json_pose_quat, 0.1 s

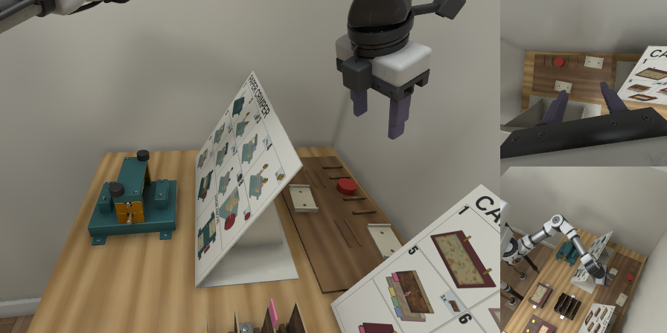R 859 -20 307, 43 7 -90, 5 -100 -5, 62. Base. Camera 511 -305 480, 37 74 -57, 91 -40 7
{"arm": {"position": [0.859, -0.020, 0.307], "rotation": [0.030, -0.975, -0.020, -0.221], "gripper": 0.062}, "base": [0.000, 0.000, 0.000]}

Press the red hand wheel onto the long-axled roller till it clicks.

{"arm": {"position": [0.916, -0.047, 0.295], "rotation": [0.076, -0.941, -0.217, -0.250]}}
